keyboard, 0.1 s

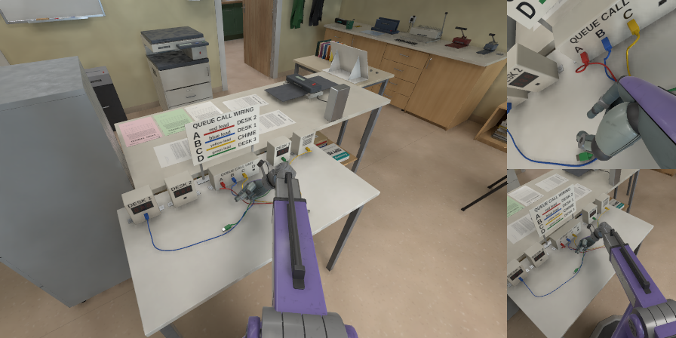R -66 739 648, -78 35 -52, -22 63 74, 9, tips 16 28 122, 15 67 123, 6 36 87, -9 31 79, -18 32 70. Base. Camera 829, 0 66 75, 100 0 0

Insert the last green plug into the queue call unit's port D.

> f2 s7 i3 q2 x1
